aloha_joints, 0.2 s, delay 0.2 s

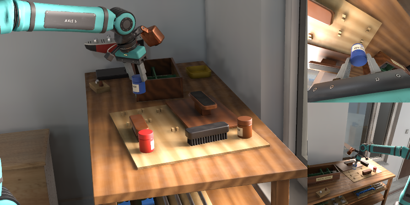R joints 4 -8 109 6 62 -21, 638 -20 957, 29 8 -95, -25 97 0, 46. Base. Camera -364 -1482 1472, 56 76 -33, 79 -61 -7
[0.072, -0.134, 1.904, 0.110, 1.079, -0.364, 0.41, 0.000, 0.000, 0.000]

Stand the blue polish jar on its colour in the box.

[-0.011, 0.049, 1.685, 0.141, 1.122, -0.474, 0.34, 0.000, 0.000, 0.000]
